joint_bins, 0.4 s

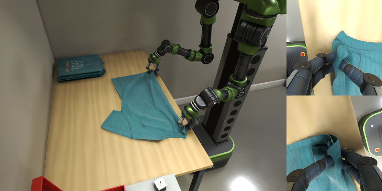R joints 3 -17 132 -8 -70 -166, 429 -251 850, 12 1 -99, -95 28 -11, 2, tips 0 -9 143, 12 10 148, -12 10 147. L joints 26 -13 129 24 -75 148, 428 333 850, 12 1 -99, 98 -14 12, 0, tips 0 11 145, 12 -5 147, -12 -5 147. Torso joints 579. Base. Camera 874 994 1716, -22 -74 -64, -96 28 1

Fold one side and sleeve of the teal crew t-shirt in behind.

127 128 129 127 125 128 131 128 81 141 128 174 137 128 172 137 128 128 128 127 127 128 128 128 177 142 128 81 137 128 81 137 128 128 128 128
